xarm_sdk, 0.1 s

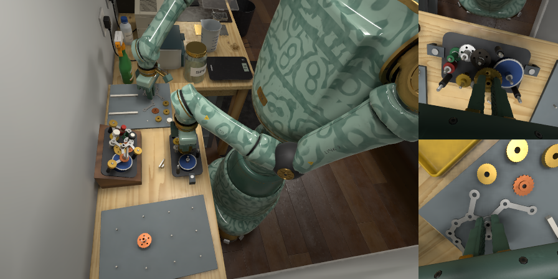R 446 -274 26, 2 0 -100, 47 88 1, 11. L 361 16 84, 0 0 -100, 9 100 0, 11. Base. Camera 449 394 731, -22 -50 -84, -97 23 12
right.set_servo_cartesian([446.0, -273.8, 25.6, 179.5, 0.8, 151.9])
right.set_gripper_position(88)
left.set_servo_cartesian([361.1, 15.8, 83.8, 179.7, 0.2, 174.7])
left.set_gripper_position(84)
base.move(0.0, 0.0, 0.0)

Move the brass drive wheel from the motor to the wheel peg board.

right.set_servo_cartesian([445.2, -273.0, 22.5, 179.4, 0.7, 151.8])
right.set_gripper_position(2)
left.set_servo_cartesian([361.4, 15.6, 111.4, 179.6, 0.1, 174.7])
left.set_gripper_position(1)
